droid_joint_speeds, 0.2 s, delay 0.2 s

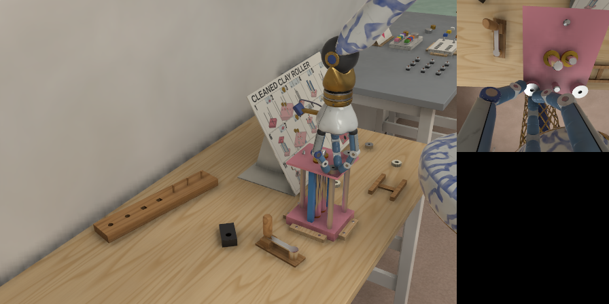R joints -91 29 -41 123 31 39 117, 268 311 202, -1 0 -100, 1 -100 0, 15, tips 0 -20 148, -2 8 141, -15 9 149. Torso joints 584. Base. Camera -532 914 785, 80 -35 -48, -42 -90 -5

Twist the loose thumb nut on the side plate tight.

[-0.04, -0.03, -0.02, 0.01, -0.02, 0.01, 0.04, 0.95, 0.000, 0.000, 0.000, 0.000, 0.000, 0.000, -0.005, 0.000, 0.002, 0.001, 0.000, 0.000, 0.00]
